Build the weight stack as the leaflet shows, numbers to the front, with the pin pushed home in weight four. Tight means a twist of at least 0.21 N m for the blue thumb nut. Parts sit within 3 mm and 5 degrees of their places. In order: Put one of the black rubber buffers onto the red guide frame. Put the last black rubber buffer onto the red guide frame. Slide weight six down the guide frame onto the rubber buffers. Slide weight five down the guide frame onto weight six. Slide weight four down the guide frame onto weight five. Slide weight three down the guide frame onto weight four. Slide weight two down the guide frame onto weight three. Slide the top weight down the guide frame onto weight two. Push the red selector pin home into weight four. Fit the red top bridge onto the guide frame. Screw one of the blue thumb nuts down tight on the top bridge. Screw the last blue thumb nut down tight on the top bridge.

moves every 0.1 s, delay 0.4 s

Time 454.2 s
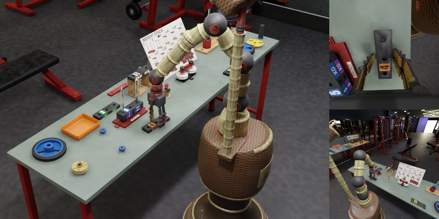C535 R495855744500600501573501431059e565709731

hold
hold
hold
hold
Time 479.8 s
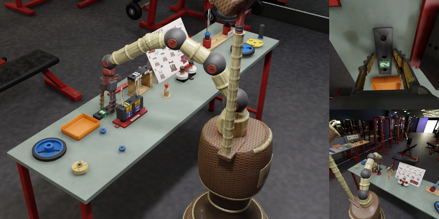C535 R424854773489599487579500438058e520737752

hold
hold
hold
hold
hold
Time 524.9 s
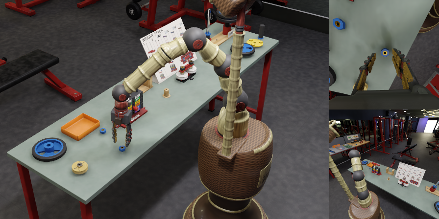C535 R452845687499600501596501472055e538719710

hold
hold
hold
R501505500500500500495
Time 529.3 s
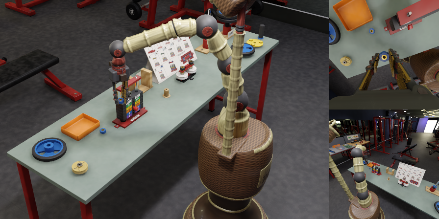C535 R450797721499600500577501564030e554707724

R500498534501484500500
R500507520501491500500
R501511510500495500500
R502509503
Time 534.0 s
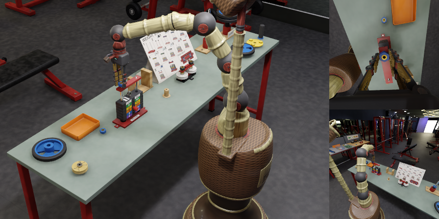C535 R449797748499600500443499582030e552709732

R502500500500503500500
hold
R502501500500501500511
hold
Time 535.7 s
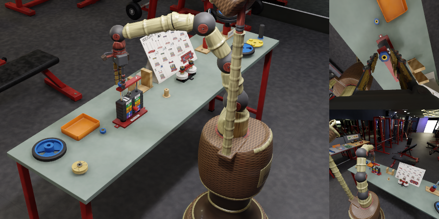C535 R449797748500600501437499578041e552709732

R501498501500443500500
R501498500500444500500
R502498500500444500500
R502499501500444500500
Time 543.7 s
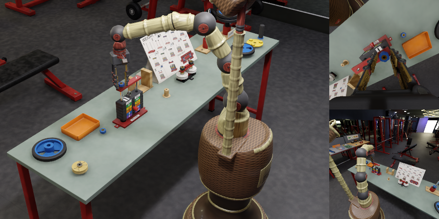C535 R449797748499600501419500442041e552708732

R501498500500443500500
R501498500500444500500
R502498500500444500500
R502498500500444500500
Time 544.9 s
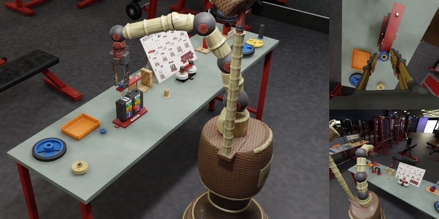C535 R449797748499600501599501490041e552709732

R501498501500487500500
hold
R502498501500500500484
hold
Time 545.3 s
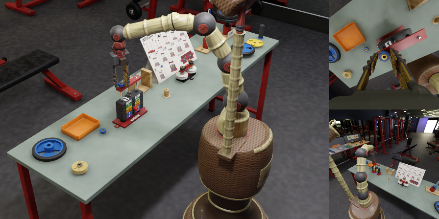C535 R449797748499600501583500555041e552709732

hold
hold
hold
R502499500
hold
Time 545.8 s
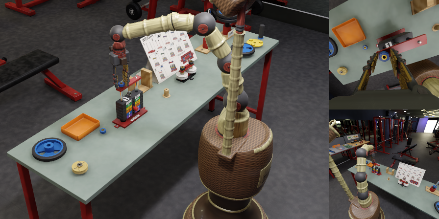C535 R449797748499600501582500557040e552709732

R502499500500500500494
R502499500500504500500
R502499500500522500500
R502499500500543500500
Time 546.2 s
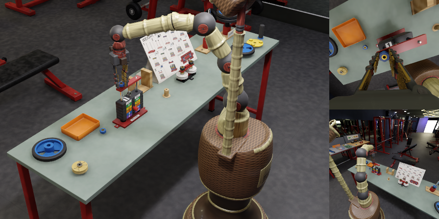C535 R449797748499600501582500557030e552709732

R502499500500554501500
R502499500500556501500
R502499500500556500500
R502499500500557501500
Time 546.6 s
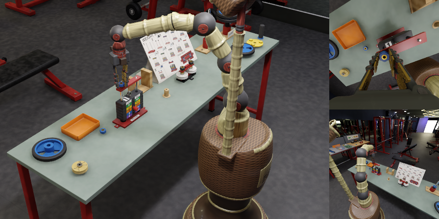C535 R449797748499600501592500539030e552709732

R502499500500557501500
R502499500500556501500
R502499500500556501500
R502499500500557501500
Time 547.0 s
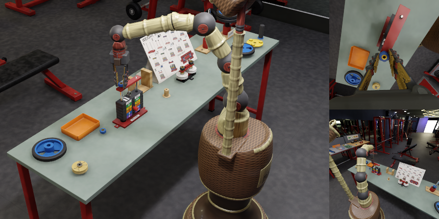C535 R449797748500600501592501461030e552709732

R502499500500557500500
R502499500500556500500
R502499500500556500500
R502499500500556500500
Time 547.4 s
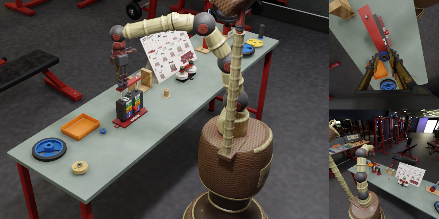C535 R449797748499600501536501407030e552709732

R502499500500557501500
R502499500500557500500
R502499499500556500500
R502499499500556500500
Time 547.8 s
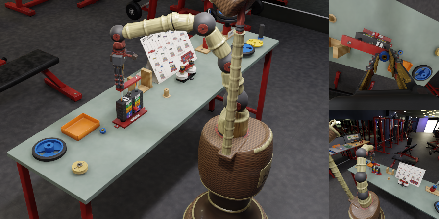C535 R449797748500600500457500410030e552709733

R502499499500557500500
R502499500500557500500
R502499500500556500500
R502499500500556500500
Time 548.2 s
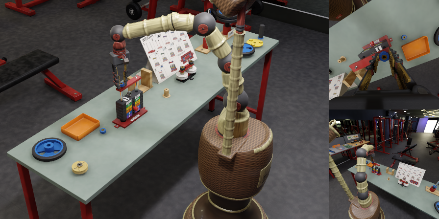C535 R449797748499600500405499468030e552709732

R501499500500556500500
R501499500500557500500
R501499500500557500500
R501499500500553500500
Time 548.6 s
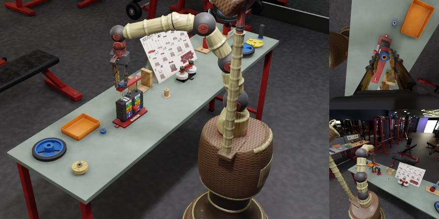C535 R449797748499600500411499546030e552709733

R502499500500534500500
hold
R502499500500502500500
hold
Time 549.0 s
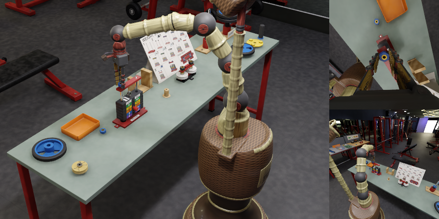C535 R449797748499600500472500596030e552709733

R502499500500500500511
hold
hold
hold
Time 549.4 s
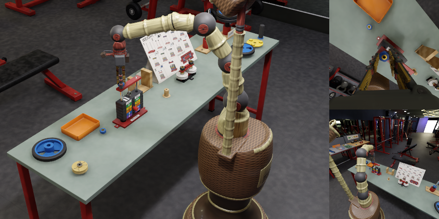C535 R449797748499600500492500600030e552709732

hold
hold
R501497501500496500500
R501498501500478500500
R501498500500457500500
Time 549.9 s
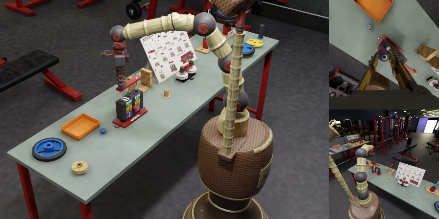C535 R449798748499600500492500600041e552709732

R502498500500446500500
R502498500500444500500
R502498501500444500500
R502498501500443500500
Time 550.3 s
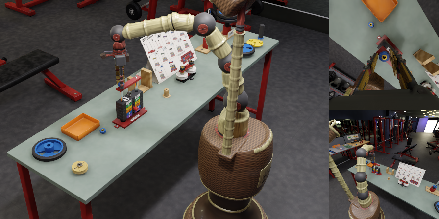C535 R449797748499600500463499593041e552709732

R502498500500443500500
R502498500500444500500
R501498500499444500500
R501498501499444500500
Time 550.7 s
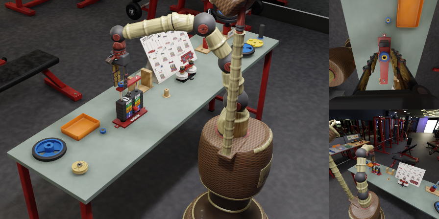C535 R449797748499600501407499538041e552709732

R501499501500444500500
R502499501500444500500
R502498500500443500500
R501498500500443500500
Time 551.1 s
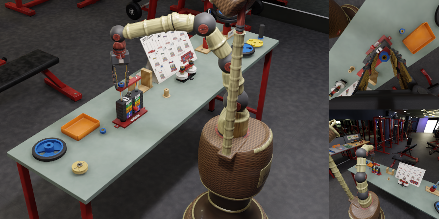C535 R449797748499600500409500459041e552709733

R501498500500444500500
R501498500500444500500
R501498501500444500500
R502498501500444500500
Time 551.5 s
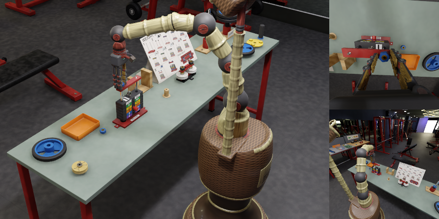C535 R449797748499600501466500406041e552709732

R502498500500444500500
R502498500500444500500
R501498500500443500500
R501499500500443500500
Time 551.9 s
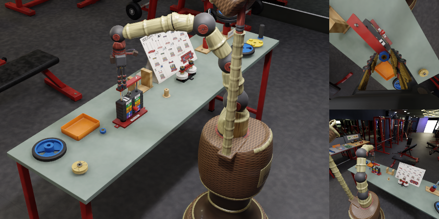C535 R449797748499600501544501410041e552709732

R501499500500444500500
R502498500500444500500
R502498500500444500500
R502498500500447500500
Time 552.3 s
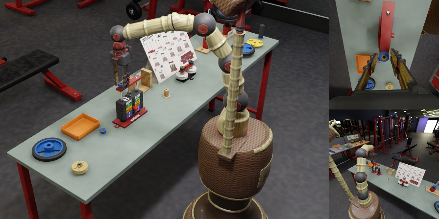C535 R449797748499600501595501470041e552709732

R502498500500466500500
R501498500
R501498500499498500500
R501499501499500500484
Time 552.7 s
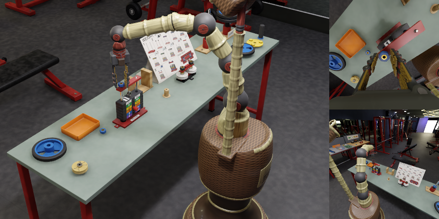C535 R449797748499600501589500547041e552709732

R502498501
hold
R502498500
hold
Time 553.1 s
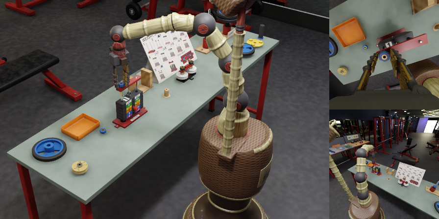C535 R449797748499600500582500557041e552709733

hold
hold
R502499500500500500494
R502499500500503500500
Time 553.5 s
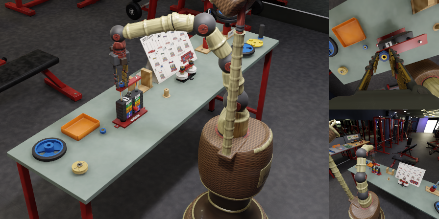C535 R449797748499600500582501557031e552709732

R502499500501522500500
R502499501501543500500
R502499501500554500500
R502499501500556500500
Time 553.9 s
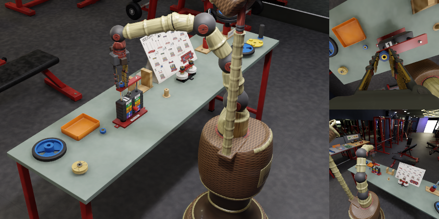C535 R449797748499600500583501555030e552709732

R502499501500556500500
R502499501500557500500
R502499501500557500500
R502499500500556500500
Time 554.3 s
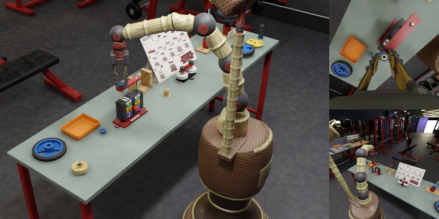C535 R449797748499600501600501490030e552709732

R502499500500556500500
R503499500500557500500
R503499500500557500500
R503499500500556500500
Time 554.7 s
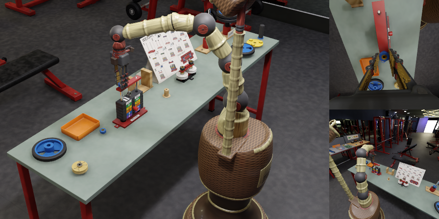C535 R449797748499600501562501421030e552709733

R503499500500556500500
R503499500500556500500
R503499499500557500500
R502499499500557500500
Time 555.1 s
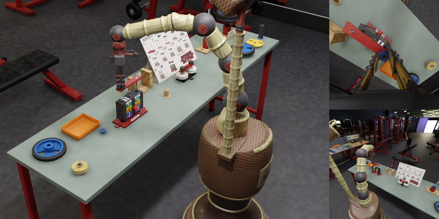C535 R449797748499600500486500401030e552709733

R502499499500556500500
R502499499500556500500
R502499499500556500500
R502499499500557500500
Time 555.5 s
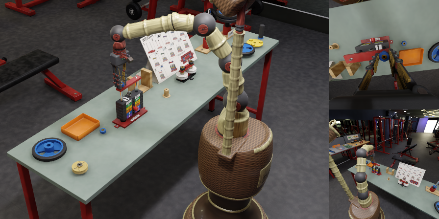C535 R449797748499600500419499442030e552709733

R502499499500557500500
R501499499500556500500
R501499499500556500500
R501499499500556500500
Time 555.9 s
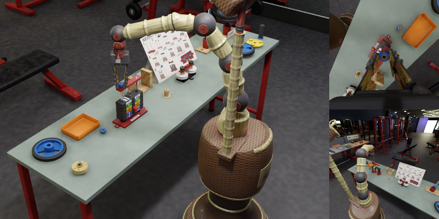C535 R449797748499600500402499518030e552709732

R501499499500557500500
R501499500500553500500
R501499500500534500500
R501499500500513500500
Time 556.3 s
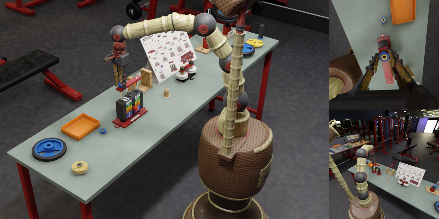C535 R449797748499600500445499583030e552709732

hold
hold
R501499500500500500511
hold
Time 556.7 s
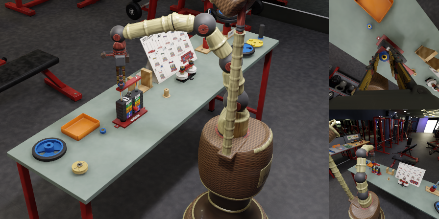C535 R449798748499600501492499600030e552710732

hold
hold
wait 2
R502498500500497500500
R502498500500479500500
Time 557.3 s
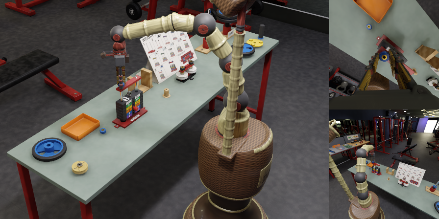C535 R449798748499600501492499600039e552710732

R502498500500459500500
R502498501500449500500
R502498501500447500500
R501498501500447500500
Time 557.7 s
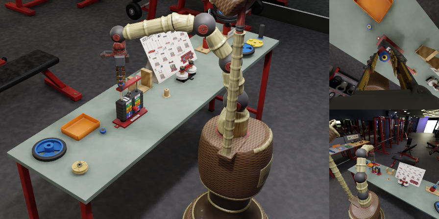C535 R449798748499600501488499599041e552710732

R501498500500447500500
R502498500499447500500
R502498500499447500500
R502498501500447500500
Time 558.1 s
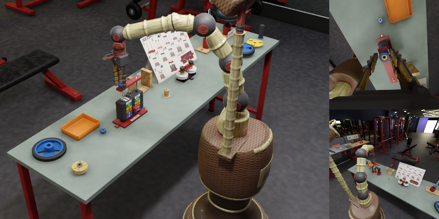C535 R449798748499600501426499567041e552710732

R501499501500447500500
R501499500500446500500
R502498500500446500500
R502498500500447500500
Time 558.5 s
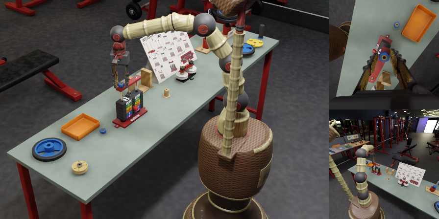C535 R449798748499600500400499497041e552710732

R502498501500447500500
R501498501500447500500
R501498501500447500500
R501498500500447500500
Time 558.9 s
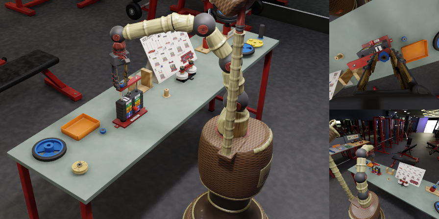C535 R449798748499600501430500429041e552710732

R502498500500447500500
R502498500500447500500
R501498500500447500500
R501499500500447500500
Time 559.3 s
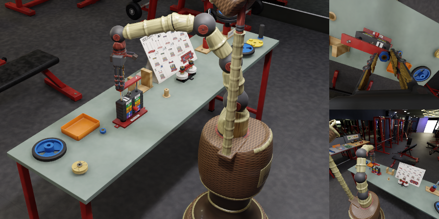C535 R449798748499600501498501400041e552710732

R501499500500450500500
R502498500500468500500
R502497501500487500500
hold
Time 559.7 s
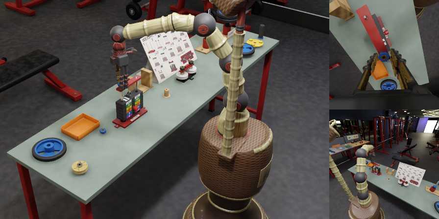C535 R449798748499600501568501426041e552710732

R501499500500500500479
R501499500
hold
hold
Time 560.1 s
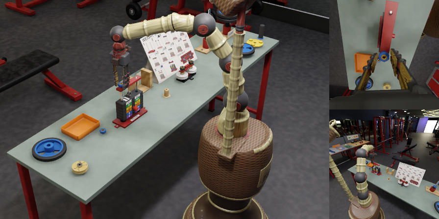C535 R449798748499600501590501457041e552710732

hold
hold
hold
hold
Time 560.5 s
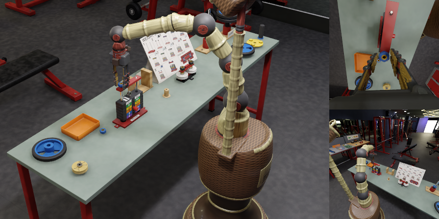C535 R449798748500600501590501457036e552710732

R502498500500504500500
R502498500500521500500
R502498500500540500500
R502498500500551501500
